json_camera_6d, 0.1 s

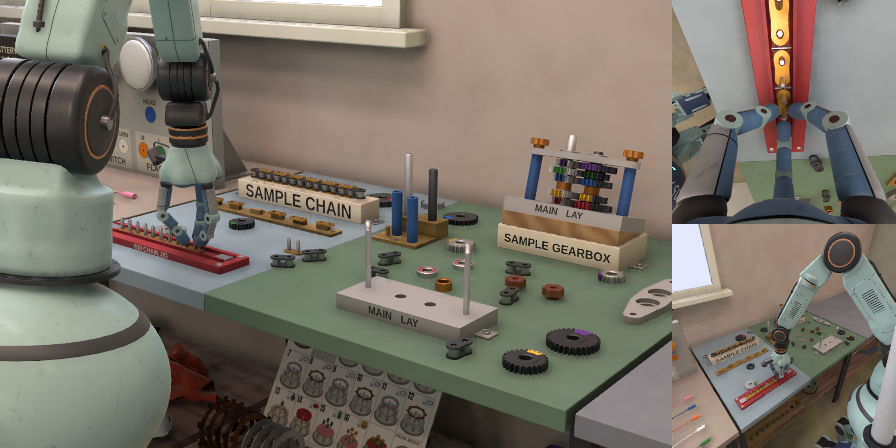R -223 19 1533, 1 95 31, 95 -10 28, 14, tips 0 -15 146, 13 7 147, -13 7 146. Base. Camera 480, -1 -96 -28
{"arm": {"position": [-0.223, 0.019, 1.533], "rotation": [-0.300, -0.292, 0.908, 0.954, -0.101, 0.283], "gripper": 0.014, "thumb": [0.000, -0.015, 0.146], "index": [0.013, 0.007, 0.147], "middle": [-0.013, 0.007, 0.146]}, "base": [0.000, 0.000, 0.000]}

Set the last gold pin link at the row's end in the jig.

{"arm": {"position": [-0.223, 0.019, 1.533], "rotation": [-0.300, -0.292, 0.908, 0.954, -0.101, 0.283], "gripper": 0.017, "thumb": [0.000, -0.016, 0.146], "index": [0.014, 0.008, 0.147], "middle": [-0.014, 0.008, 0.146]}, "base": [0.000, 0.000, 0.000]}
